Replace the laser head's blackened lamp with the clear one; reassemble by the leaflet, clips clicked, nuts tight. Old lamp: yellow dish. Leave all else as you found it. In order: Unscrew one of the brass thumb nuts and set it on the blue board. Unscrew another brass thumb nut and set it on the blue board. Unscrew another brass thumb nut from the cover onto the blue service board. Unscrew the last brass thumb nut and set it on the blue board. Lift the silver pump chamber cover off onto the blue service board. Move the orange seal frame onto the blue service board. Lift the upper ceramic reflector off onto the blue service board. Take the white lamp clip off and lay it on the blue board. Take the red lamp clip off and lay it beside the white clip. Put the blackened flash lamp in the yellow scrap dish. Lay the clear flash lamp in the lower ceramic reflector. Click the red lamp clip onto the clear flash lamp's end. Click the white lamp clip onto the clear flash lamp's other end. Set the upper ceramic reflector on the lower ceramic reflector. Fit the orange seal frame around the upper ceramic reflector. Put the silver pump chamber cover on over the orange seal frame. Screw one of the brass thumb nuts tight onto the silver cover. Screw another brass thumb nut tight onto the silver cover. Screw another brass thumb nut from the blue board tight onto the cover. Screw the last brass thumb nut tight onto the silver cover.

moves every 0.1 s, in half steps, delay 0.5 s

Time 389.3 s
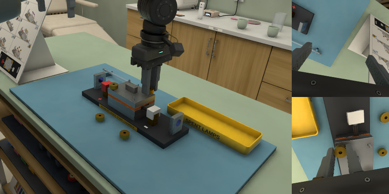C528 R507581406500600500452500412024e508489349 L435544453500600500413500549110e380473418

R498500500500368500500
R498500500500368500500e502502498
R498500500500368500500
R498500500500368500500e502504498
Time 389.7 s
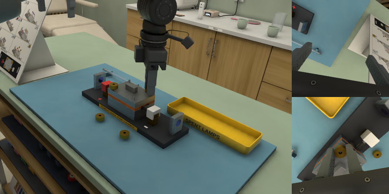C528 R507581407500600500538500408024e508489349 L435544453500600500413500549110e380473418

R498500500500366500500e502506500
R500500498500366500500
R500500498500368500500e502502498
R500500500500368500500e502504498
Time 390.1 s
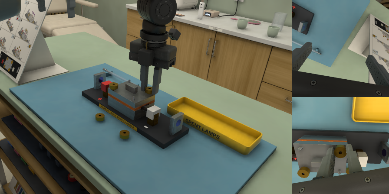C528 R507581407500600500592500461024e508489349 L435544453500600500413500549110e380472418

R500500500500370500500e502504500
R500500500500368500500
R500500500500374500500
R500500500500416500500
